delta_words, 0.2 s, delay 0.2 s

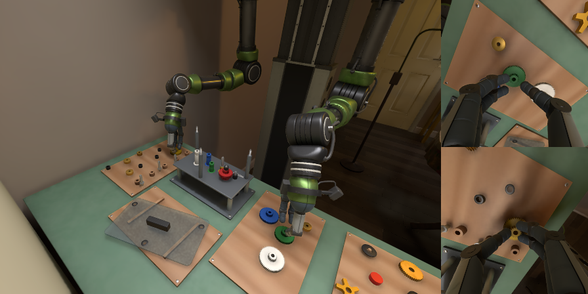R -154 435 674, 0 100 0, 14 0 99, 8, tips 0 -14 145, 12 11 146, -12 12 146. L 191 411 317, 0 100 1, -14 1 -99, 18, tips 0 18 145, 12 -16 146, -12 -16 146. Base. Camera 459, 3 53 85, 100 -6 0

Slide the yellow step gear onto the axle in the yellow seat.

R close 8t500509497i500492497m500492497 L right 0 open 1t500500500i500500500m500500500 B500500500
